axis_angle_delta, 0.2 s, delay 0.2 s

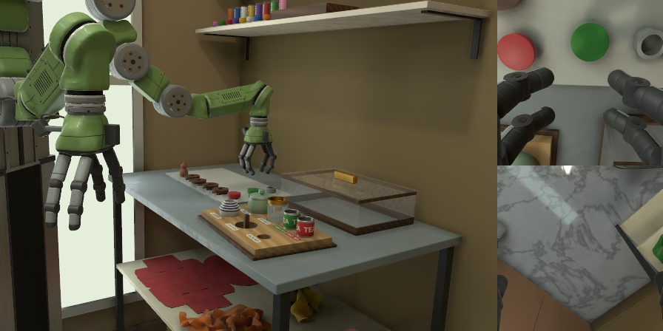R 323 -372 209, 0 0 -100, 0 100 0, 126, tips 18 -74 147, 18 74 147, -18 74 147, -18 -74 147. L 445 516 104, 0 0 -100, 73 68 0, 42, tips 18 29 147, 18 -29 146, -18 -30 146, -18 29 147. Base. Camera 706 -1048 429, -18 96 -19, 98 19 3

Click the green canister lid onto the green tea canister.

right position: 0.0 0.0 0.0; rotation: -0.15 0.99 0.00 0.1
left position: -1.5 3.1 -3.6; rotation: 0.33 -0.39 0.86 0.8; gripper: 4.2; thumb: 0.0 0.0 0.0; index: 0.0 0.0 0.0; middle: 0.0 0.0 0.0; ring: 0.0 0.0 0.0
base: 0.0 0.0 0.0
